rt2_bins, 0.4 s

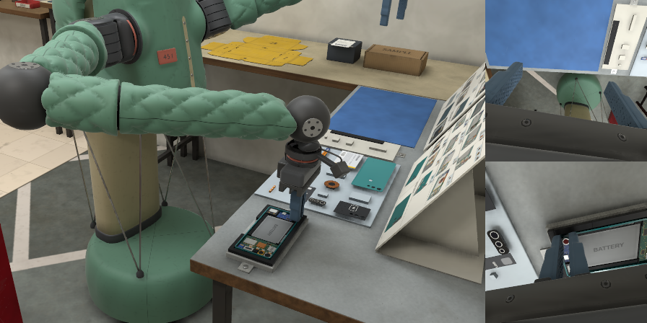R 798 -331 33, 0 0 -100, 17 -98 0, 9. L 694 315 317, 0 0 -100, 0 -100 0, 110. Camera 1212 -1102 600, -52 72 -46, 80 60 3

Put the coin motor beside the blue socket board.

0 128 128 128 128 128 128 224 128 128 128 128 128 128 0
